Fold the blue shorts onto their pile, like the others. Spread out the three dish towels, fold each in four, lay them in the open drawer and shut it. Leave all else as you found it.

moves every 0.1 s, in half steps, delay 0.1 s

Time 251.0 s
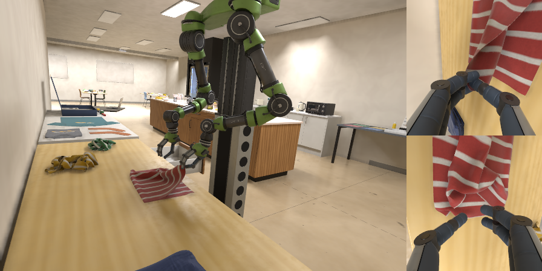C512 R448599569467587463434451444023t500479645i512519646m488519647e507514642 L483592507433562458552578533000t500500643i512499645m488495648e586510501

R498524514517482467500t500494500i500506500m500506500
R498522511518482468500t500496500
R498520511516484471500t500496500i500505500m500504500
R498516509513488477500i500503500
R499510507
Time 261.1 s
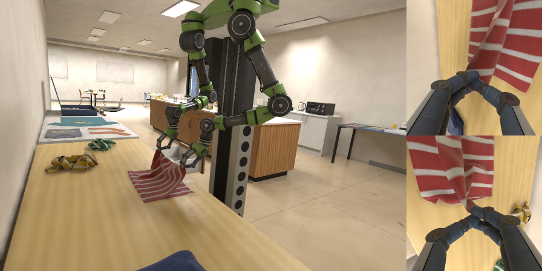C512 R442591574450581469431441457000t500500640i512503644m488502643e510510647 L483591506435564459554577534000t500500643i512499645m488495648e587510505

R478474488496500507500 L479474484
R459454479493500510500 L463454472
R448440474492500514500 L450438465
R438430470489500517500 L443428459
R433426466488500519500 L436424455
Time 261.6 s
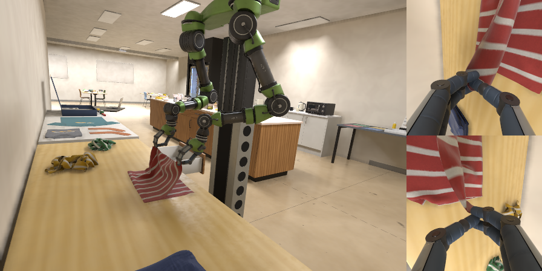C512 R435583570445576466436435460000t500500640i512503644m488502643e511511645 L476583501435564460554577535000t500500643i512499645m488495648e586511514

R428428461 L431428451500500497500
R422432455 L424432447503500494500
R414438449500500500500 L417438443504500493500
R410444444504500496500 L411442440505500491500
R405444440505500494500 L407446439505498491500
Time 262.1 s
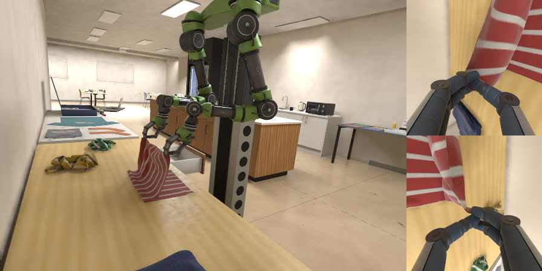C512 R421571563441572463439430462000t500500640i512502644m488502643e508515637 L463571492437567461556575535000t500500643i512499645m488495648e575516521

R405448440507500490500 L407448439507498490500
R405454440507500490500 L407456439507498490500
R407466442507500490500 L407466442507500490500
R406482443505500491500 L408482443505500491500
R407496445505500491500 L407496445505500491500
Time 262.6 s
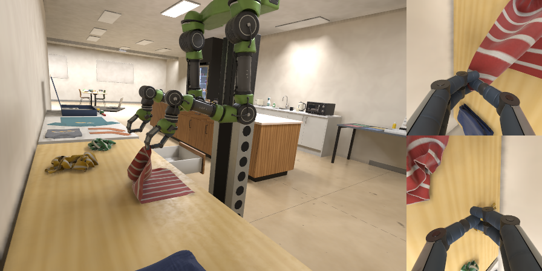C512 R403562551446577466435436459000t500501639i512502644m488502643e490523618 L445563481442572463561569539000t500500643i512499645m488495648e550523520

R407506447505500491500 L407506445505500491500
R417510451505500491500t500513493i500487493m500488494 L417510451504500493500
R462508479504500496500t500507497i500492497m500493497 L462508479
R516504509500500500500t500501500i500497499m500498499 L517504511500500500500
R563500538499500504500t500496502i500501501m500502501 L564500537497500503500
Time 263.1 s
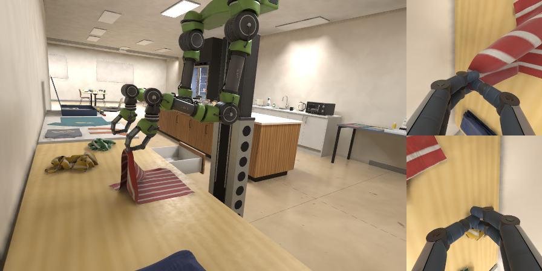C512 R387564542450581469432441457000t500500640i512503645m488503644e471524604 L429564472445576465564565541000t500500643i512499645m488495648e529524513

R587500553496500507500t500493503i500504501m500504502 L586500551496500504500
R590516553m500504502 L587516553496500504500
R581538547m500503501 L581536547497500506500
R571556541497500503500 L574554541
R568562538t500508496i500493497m500493497 L570562539
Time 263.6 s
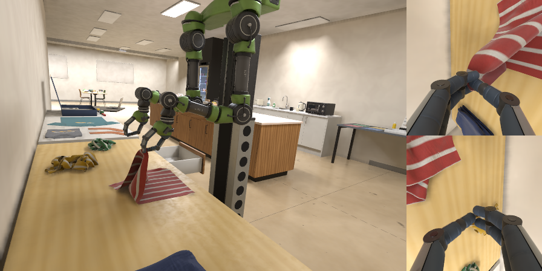C512 R404568552447578467434438458000t500493643i512507646m488507646e488523617 L446568481443574464562567540000t500500643i512499645m488495648e549524519

R570564539t500498502i500499501m500499501 L570564539499500501500
R574564541499500501500t500498502i500499501m500499501 L573564542499500501500
R574564543497500503500t500498502 L574564543497500503500
R574562543t500502499i500497499m500497499 L574564543
R571562541497500503500t500513493i500489494m500488494 L571564541
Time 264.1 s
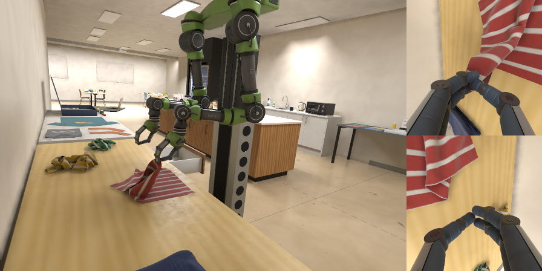C512 R417581559446577466435436459000t500493644i512505646m488505646e500520628 L460581489442573463561569539000t500500643i512499645m488495648e565520522

R561554534t500522487i500482490m500481490 L561556534500502503500
R539538522t500520488m500483491 L541538521
Rt500511494i500490496m500490495 L520518510
Rt500504498i500495498m500496498
R501502501t500498500i500501500m500501500
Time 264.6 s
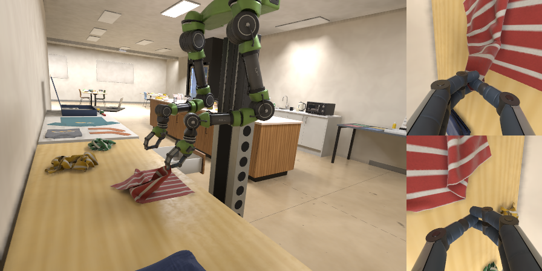C512 R425588564445576466435435459000t500497642i512502645m488502645e505517635 L467588493441572463561570538000t500500643i512499645m488495648e572518522

Rt500496502i500503501m500503501
hold
hold
hold
Rt500499500
Rt500501500i500499500m500499500
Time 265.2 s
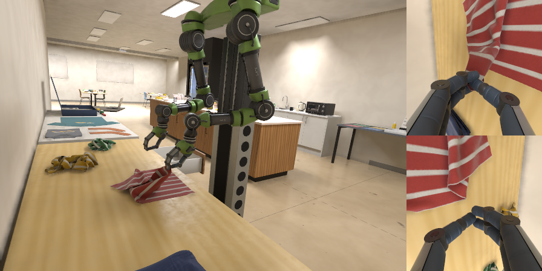C512 R425588564445576466435436459000t500494644i512504646m488504646e505517635 L467588493441572463561569538000t500500643i512499645m488495648e572518522

Rt500511494i500491496m500491496
Rt500518489i500485492m500485492
R493498490499504499500t500514492i500489494m500489494
R485496478496508496500t500503499i500498499m500498499
R470494456493514490500t500489503i500511502m500511502
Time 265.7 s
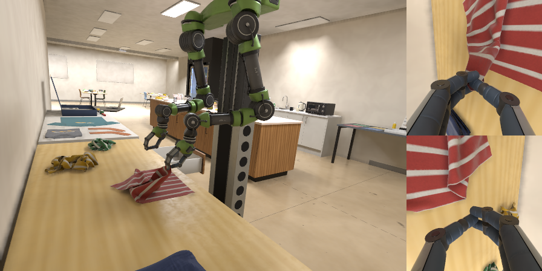C512 R425588564445577466435436460000t500498641i512502644m488502645e505517634 L467588493441572463561569538000t500500643i512499645m488495648e572518522

R458492437488520486500t500491503i500508502m500509502
R449490423485524481500t500485503i500515502m500515502
R444488416484526479500t500494501i500505501m500505501
R444488416484528479500t500490500i500510500m500510500
R444488416484528479500t500497500i500502500m500502500
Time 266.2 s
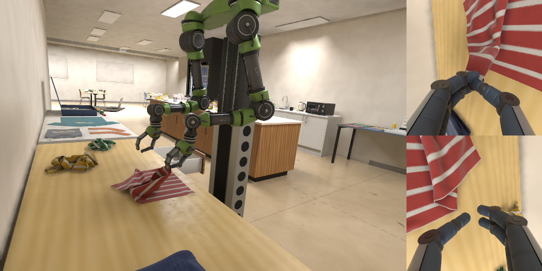C512 R416587550448579467424440476014t500484645i512515647m488515647e492522622 L467588493441572463561569538000t500500643i512499645m488495648e572518522

R444488416482528481500t500491501i500509500m500509500
R442488415482528481500t500497501i500503500m500502500
R442488415482528481500t500491501i500510500m500510500
R442488415484528479500t500497500i500503500m500503500
R444488416484528479500t500492500i500509500m500509500
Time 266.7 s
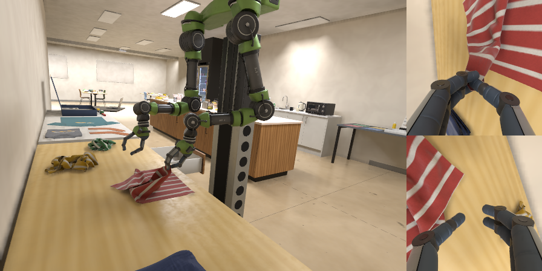C512 R405585534453582467414449498033t500474646i512524647m488524647e478524608 L467588493441572463561569538000t500500643i512499645m488495648e572518522

R444488416484528479500t500497500i500503500m500503500
R451488426484524482500t500492500i500508500m500508500
R459488438487520485500t500491500i500510500m500510500
R474492460490514491500
R486494479
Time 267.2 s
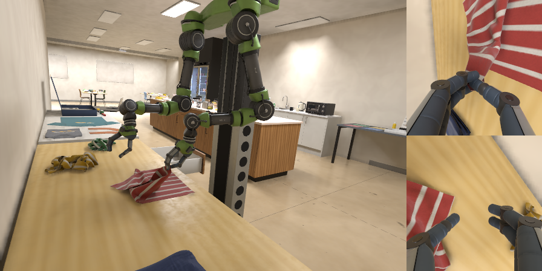C512 R395583519457584467410461518054t500464646i512535647m488535647e466523598 L467588493441572464561569538000t500500643i512499645m488495648e572518522

hold
hold
R501498501500500500500
hold
Ri500499500m500500499
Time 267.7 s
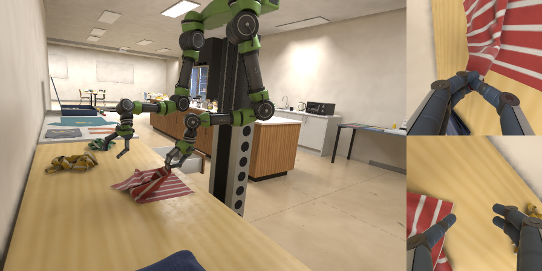C512 R393583517458584466410463521060t500461646i512538647m488538647e465523597 L467588493441572463561569538000t500500643i512499645m488495648e572518522

R503500500503494500500
R506500497504488501500t500501500m500499500
R508498494509478502500
R509498490512468505500i500498499m500499500
R512498487514462505500t500503499i500497499m500498500
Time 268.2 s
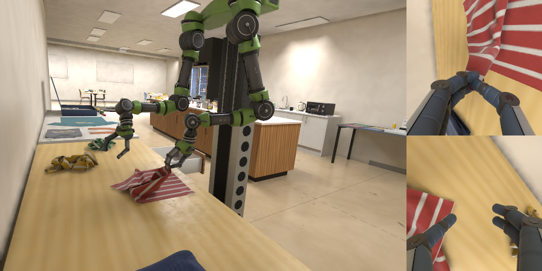C512 R394583516460585466409462513059t500462646i512537647m488537647e464522596 L467588493441572463561569538000t500500643i512499645m488495648e572518522

R514498485516458506500t500501500i500499500m500499500
R515498487516456506500t500503499i500498500m500498500
R515498487516456506500t500501500i500499500
R515498487517456505500t500503500i500498500m500498500
R515498487517456505500t500501500
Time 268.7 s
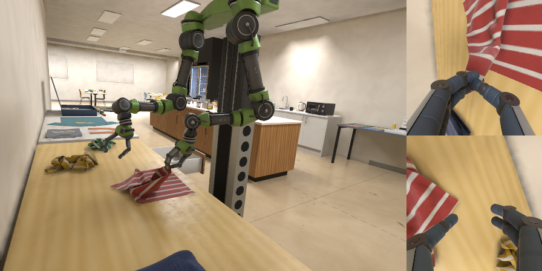C512 R397583513467587464412458480053t500465645i512535646m488535647e460521591 L467588493441572463561569538000t500500643i512499645m488495648e572518522

R515498484517456505500
R515498487517456505500i500499500m500498500
R514498485516456506500t500503500i500498500m500498500
R515498487516456506500t500501500i500499500m500499500
R514498485516456506500t500503500i500498500m500498500
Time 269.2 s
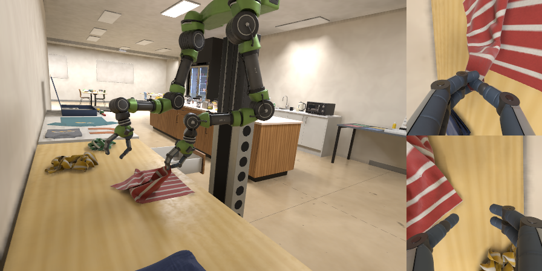C512 R399583510474590465422459452050t500467645i512533646m488533647e458519586 L467588493441572463561569538000t500500643i512499645m488495648e572518522

R516498485517456505500t500501500
R515498484517456505500t500503500i500498500m500497500
R515498484517456505500t500501500i500499500m500499500
R512498487514462505500t500499500m500499500
R511498491512468505500t500499500
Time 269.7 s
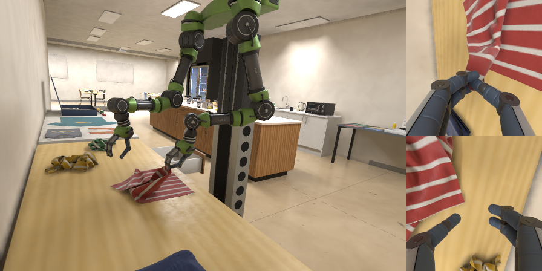C512 R402583507481593469442463427045t500469645i512531646m488531647e456517580 L467588493441572463561569538000t500500643i512499645m488495648e572518522

R508498494509478502500
hold
hold
hold
hold
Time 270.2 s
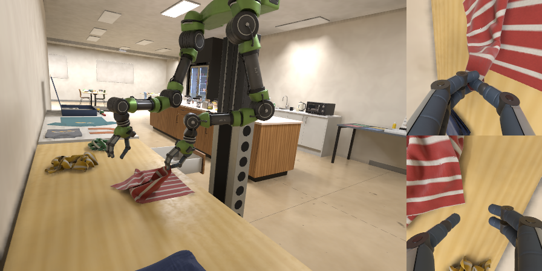C512 R403583506483594471452466419046t500468645i512531646m488531647e455515577 L467588493441572464561569538000t500500643i512499645m488495648e572518522

hold
hold
R503498503
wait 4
R501500501
R501504501e501508501 L501498501e500506500
R501512501e501516501 Le503514500
R501522501e501526501 Le504522501
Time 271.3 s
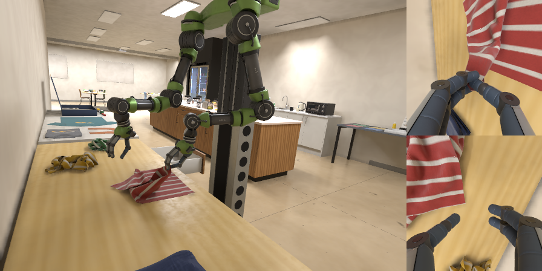C512 R403583506483594471452466419046t500468645i512531646m488531647e455516577 L467588493441572464561569538000t500500643i512499645m488495648e572518522

R501530501e500532500 Le504530501
R501536501e500540500 Le506536500
R500544503e500546500 Le506544500
R500548503e500552500 Le506548500
R500552503e500556500 L500496503e504552501
